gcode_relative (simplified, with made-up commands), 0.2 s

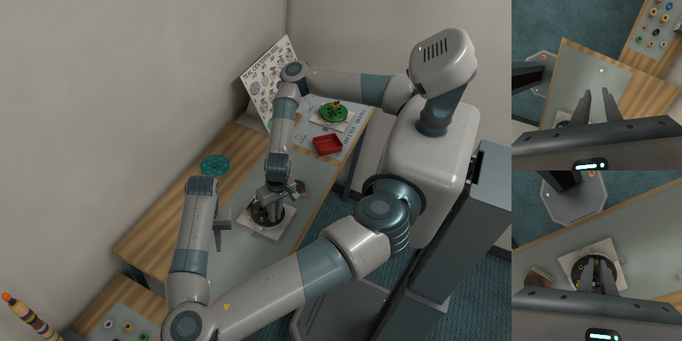R 411 45 59, 0 0 -100, 50 86 0, 14. L 485 310 181, 0 0 -100, 87 50 0, 27. Base. Camera 85 754 1139, 33 -59 -73, -87 -49 -1

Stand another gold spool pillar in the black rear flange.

T1 G91 G1 X5.0 Y-16.5 Z35.8 A-0.1 B0.1 C-1.8 S14.5
